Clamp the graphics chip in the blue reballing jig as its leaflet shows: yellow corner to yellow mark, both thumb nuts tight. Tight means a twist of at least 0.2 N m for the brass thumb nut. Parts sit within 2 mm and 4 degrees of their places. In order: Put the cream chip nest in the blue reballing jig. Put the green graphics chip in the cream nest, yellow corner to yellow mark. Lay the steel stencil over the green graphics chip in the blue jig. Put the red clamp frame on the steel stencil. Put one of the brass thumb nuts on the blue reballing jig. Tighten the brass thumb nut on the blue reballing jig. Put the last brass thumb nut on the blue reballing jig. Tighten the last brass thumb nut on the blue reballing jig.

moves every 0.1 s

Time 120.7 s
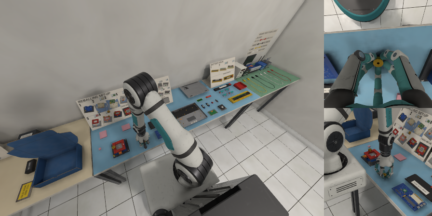C550 R461728343500600500416500554024t500481647i519494647m512516647r489516647l481494647e481568324

Rt500502499i499500499m499498499r501498499l502501499
Rt500505497i496501497m496494497r504494496l505502497
Rt500508495i491503495m493491494r507490493l510503494
Rt500507496i493502496m495493495r506492495l507502496
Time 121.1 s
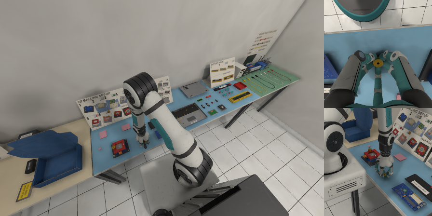C550 R461728343500600500416500554022t500482646i518494646m511515647r489515646l483494646e480568324

R501495500t500506497m495493496r505493496
R501490500i494502497
R501483499500498500500
R499477499500495500500
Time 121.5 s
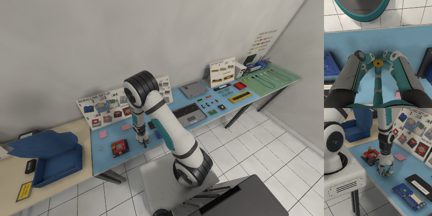C550 R461724343500600500415500553021t500482646i517494646m511515646r490515646l483494646e482564322

R495474498500488500500
R492475497500479500500
R487478497500471500500
R484482497500466500500
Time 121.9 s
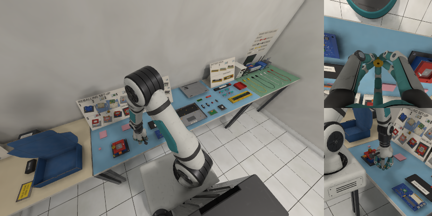C550 R456714342500600500403500525021t500482646i517494646m511515646r490515646l483494646e486557316

R484487496500463500500t500508496i492503496m495491495r506491495l507503496
R484491496500462500500i491503495m494490494r506490494l509504495
R483493496500462500500t500509496r507490494
R483495496499462500500
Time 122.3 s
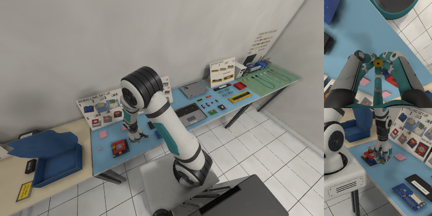C550 R449710341500600500403500475021t500482646i517494645m511515646r490515646l484494645e485556312

R483496495500462500500
R484497495500462500500
R484498496500461500500
R484499496500461500500
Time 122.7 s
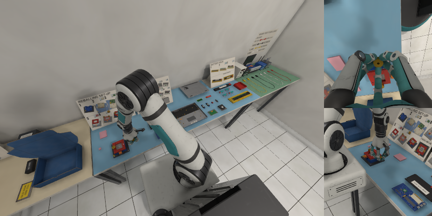C550 R441709339501600500440500420021t500482646i517494645m511515646r490515646l484495645e481557310

R483499496500462501500
R483499496500462501500
R483499496500462500500
R484499495500462500500
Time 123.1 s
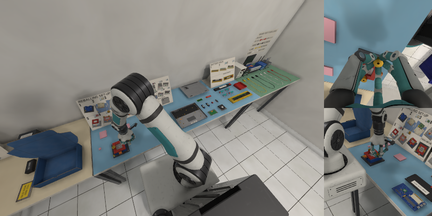C550 R433709337500600500488500401021t500482646i517494645m511515646r490515646l484495645e478559309

R484500495500462501500r506489494l509503496
R484500496500462501500
R485500497500465500500
R486500497500469500500
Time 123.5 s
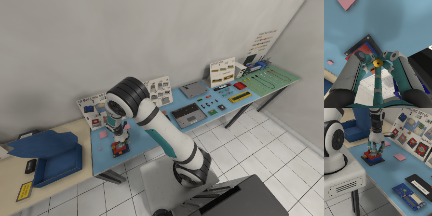C550 R425709335500600500550500413021t500482646i517494645m511515646r490515646l484494646e474562307

R489501496500474500500
R492502497500479501500
R495504499500486501500
R498505499500493500500
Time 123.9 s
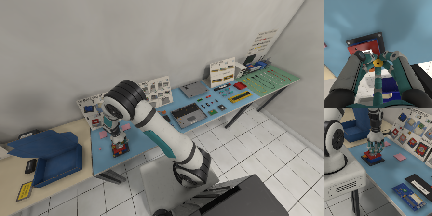C550 R420711335500600500575500434021t500482646i517494645m511515646r490515646l484494646e472564307

R500504499500497500500t500508496i494503497m495491495r505491495l507502496
R501503499t500507497i495502498m496493496r503492496l505502497
hold
hold
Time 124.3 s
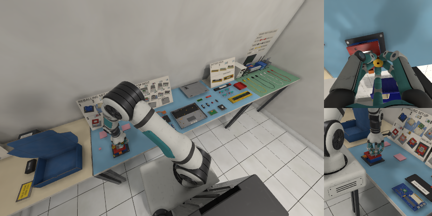C550 R420713334500600500577500436021t500481647i518494646m511515646r489515646l483494646e471565307

Rt500507496r504493496
hold
hold
R501499500
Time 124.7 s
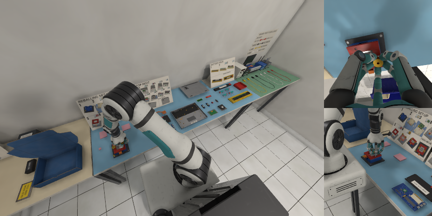C550 R420713334500600500577500436021t500482646i518494646m511515646r489515646l483494646e471565307

R501500500
R501501500
R501501500
R501501499
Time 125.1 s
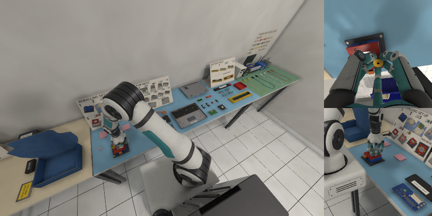C550 R420714334500600500577500436021t500482646i518494646m511515646r489515646l483494646e470566308

R501502499
R501503500
R501503500
R501503500
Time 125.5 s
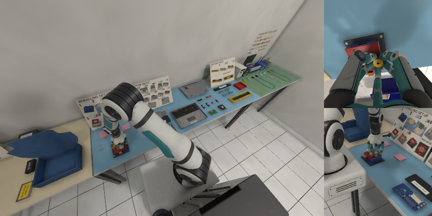C550 R420715334500600500577500436021t500482646i518494646m511515646r489515646l483494646e470567308

hold
R501500500
Rt500508496i494502497m496491495r506491495l507503496
Rt500509496i493502497m496490495l508503496
Rt500510495i492503495m495489494r507489493l509503495
Ri492503496
